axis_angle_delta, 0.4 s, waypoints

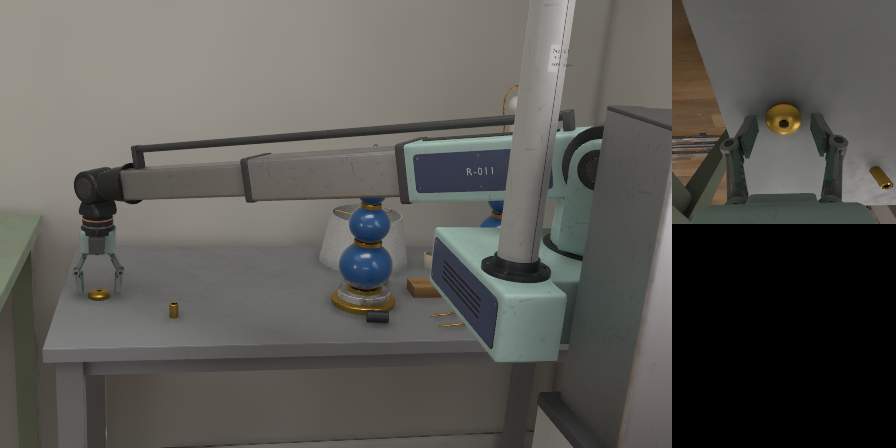R 730 762 742, 0 0 -100, 1 -100 0, 65. Base. Camera -983 609 1412, 94 -20 -29, -18 -98 7

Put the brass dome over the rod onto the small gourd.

position: 0.0 0.0 -0.7; rotation: 0.60 -0.78 -0.17 0.1
base: 0.0 0.0 0.0
